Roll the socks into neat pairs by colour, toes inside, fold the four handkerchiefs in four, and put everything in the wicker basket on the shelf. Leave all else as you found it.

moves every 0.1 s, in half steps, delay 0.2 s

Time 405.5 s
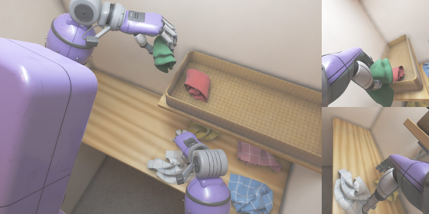C560 R504693318500600500459500591096t515488623i521606624m504607625r487607622e511686237 L492620367540591498409541504023t515473625i521434626m504435625r487433622e406640348

L563502473500506500500e521472504
L563502473499506498500e520470503
L564504475499504498500e532480496
L564500475501504497500
L568504473501506497500
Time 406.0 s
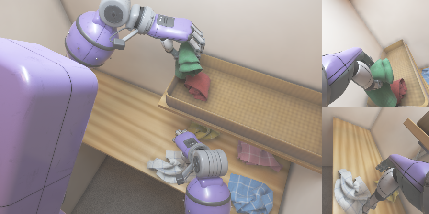C560 R504693318500600500459500591096t515488623i521606624m504607625r487607622e511686237 L510620359541591495409541510023t515473625i521434626m504435625r487433622e417633347

L566502474501506497500
L564504475502506499500
L564514475500506500500
L561524474
L560532475499504498500e532492484
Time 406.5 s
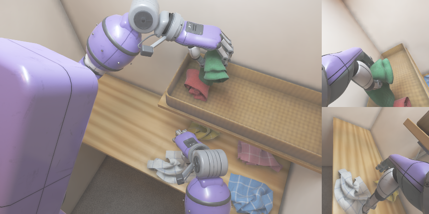C560 R504693318500600500459500591096t515488623i521606624m504607625r487607622e511686237 L527621353541591493410542515023t515473625i521434626m504435625r487433622e430630343

L562534476500504500500e525480488
L561532477502504499500e525472488
L557530479502504499500e528474484
L536518487e519482489
hold
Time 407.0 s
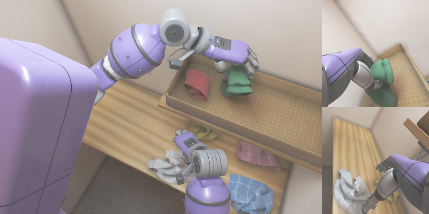C560 R504693318500600500459500591096t515488623i521606624m504607625r487607622e511686237 L543629346541591491411542519023t515473625i521434626m504435625r487433622e438625338

L500500500
hold
hold
hold
hold
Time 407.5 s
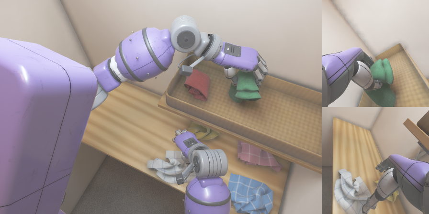C560 R504693318500600500459500591096t515488623i521606624m504607625r487607622e511686237 L546631345541591491411542520023t515473625i521434626m504435625r487433622e439624338

hold
hold
hold
hold
L509502495500502500500
